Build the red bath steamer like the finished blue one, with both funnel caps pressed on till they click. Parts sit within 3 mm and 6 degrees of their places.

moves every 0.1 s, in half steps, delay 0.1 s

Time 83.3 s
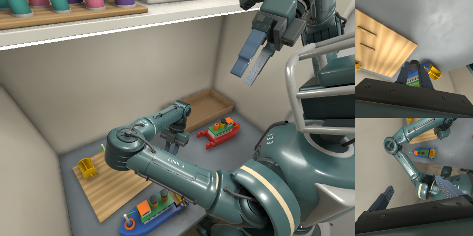C543 R533542327458584466553553566110e605536387 L495651357479590462587499451024e470581316

L608474589500550500500e576484608
L611472589501550498500e585486600
L611472589501550498500e591488590
L610474590501550498500e596494581
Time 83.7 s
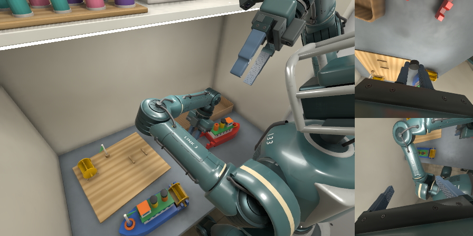C543 R533542327458584466553553566110e605536387 L518646375467590472564499423024e486577339

L607474590501550498500e600496571
L598478580501546498500e595496556
L581484568502542501500
L554500547502530501500
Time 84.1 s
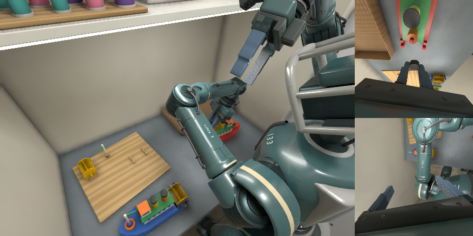C543 R533542327458584466553553566110e605536387 L540640393460590485533499406024e506576354

L530514529501520498500
L511516512501510498500
L502508504
hold
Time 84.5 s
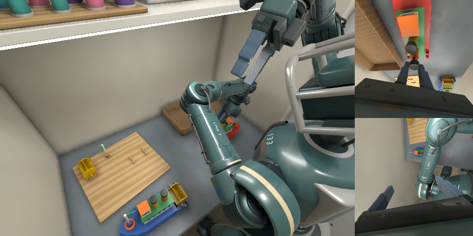C543 R533542327458584466553553566110e605536387 L548642400458590492517499402024e514578358

hold
L499506502500500500490
L497510503
L497514503500500503500
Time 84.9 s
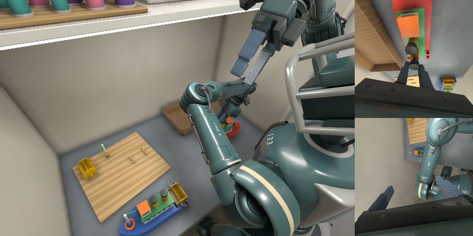C543 R533542327458584466553553566110e605536387 L548643400458591492517500401024e514578358

L499514502
L500510500
L500504500
hold
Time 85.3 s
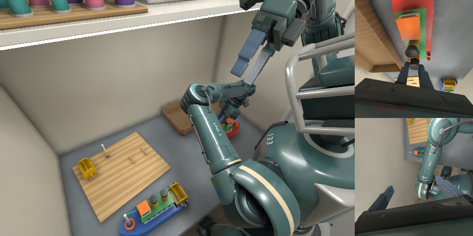C543 R533542327458584466553553566110e605536387 L547645401457590493517500402024e515579359

hold
L500510500
L500518500
L500524500
L500534500
